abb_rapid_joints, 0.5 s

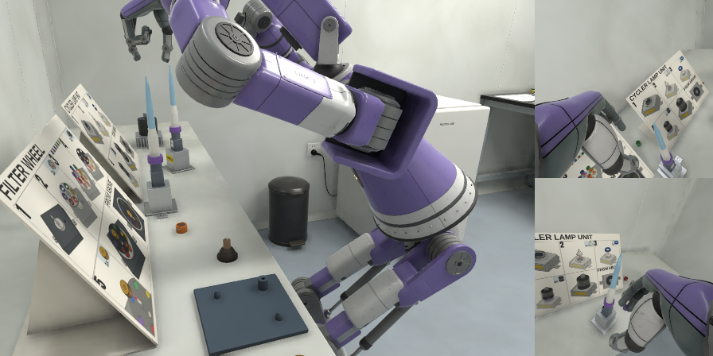R joints 152 89 -68 134 -90 102 -96, 388 -317 286, 19 26 -95, 82 -58 0, 44, tips 15 17 125, 24 76 125, 6 76 125, -10 40 66. L joints 144 28 -58 98 83 -101 63, 501 28 379, 0 -19 -98, -98 18 -4, 28, tips 15 -17 124, 15 -76 125, 7 -43 72, -10 -41 65. Torso joints 295. Base. Camera 335 871 423, -8 -93 -36, -100 9 0
T_ROB_R: MoveAbsJ [152.4,89.0,-68.5,134.5,-89.7,102.1,-96.4], vmax, fine, tool0;
T_ROB_R: g_MoveTo 43.9;
T_ROB_R: Set_thumb [14.8,17.2,124.5];
T_ROB_R: Set_index [23.5,76.4,125.0];
T_ROB_R: Set_middle [6.4,75.9,125.2];
T_ROB_R: Set_ring [-10.1,40.3,65.9];
T_ROB_L: MoveAbsJ [144.3,28.1,-57.6,98.2,82.9,-101.4,63.0], vmax, fine, tool0;
T_ROB_L: g_MoveTo 27.7;
T_ROB_L: Set_thumb [15.2,-17.0,124.4];
T_ROB_L: Set_index [15.4,-76.1,125.4];
T_ROB_L: Set_middle [6.6,-43.2,72.5];
T_ROB_L: Set_ring [-10.1,-40.6,64.7];
Set_torso [295.5];
Set_base [0.0,0.0,0.0];

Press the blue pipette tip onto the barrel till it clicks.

T_ROB_R: MoveAbsJ [152.3,89.1,-68.5,134.5,-89.8,102.0,-96.4], vmax, fine, tool0;
T_ROB_R: g_MoveTo 44.3;
T_ROB_R: Set_thumb [14.3,16.8,124.5];
T_ROB_R: Set_index [23.5,76.6,125.1];
T_ROB_R: Set_middle [6.3,76.4,125.1];
T_ROB_R: Set_ring [-10.2,40.6,65.7];
T_ROB_L: MoveAbsJ [145.9,39.0,-53.9,103.7,90.7,-104.6,60.2], vmax, fine, tool0;
T_ROB_L: g_MoveTo 28.2;
T_ROB_L: Set_thumb [14.7,-16.8,124.2];
T_ROB_L: Set_index [15.3,-77.1,125.4];
T_ROB_L: Set_middle [6.6,-43.5,73.8];
T_ROB_L: Set_ring [-10.1,-40.7,64.9];
Set_base [-0.2,-0.2,0.0];
